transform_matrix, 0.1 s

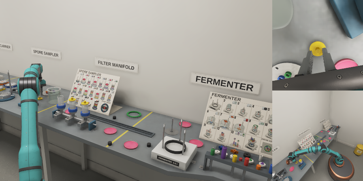R 419 870 45, 0 0 -100, -100 3 0, 25. Base. Camera -167 -1050 745, 62 72 -33, 76 -64 3
matrix: -0.026 -1.000 0.000 0.419 -1.000 0.026 0.000 0.870 0.000 0.000 -1.000 0.045; gripper: 0.025
base: 0.000 0.000 0.000

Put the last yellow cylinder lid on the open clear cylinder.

matrix: -0.026 -1.000 0.000 0.419 -1.000 0.026 0.000 0.871 0.000 0.000 -1.000 0.025
